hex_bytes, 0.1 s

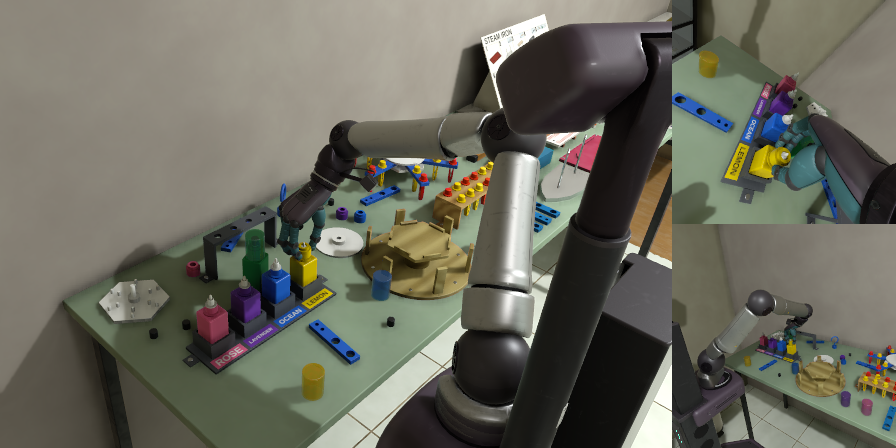R -24 769 1043, 1 100 0, -80 1 -60, 23, tips 14 27 124, 24 65 126, 6 65 125, -10 40 61, -21 40 55. Base. Camera 880, 3 56 83, 100 -5 0

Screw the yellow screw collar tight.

80080B8057F980BA36EC08008008008008008008008008008018007F27F97FD7EE800800800
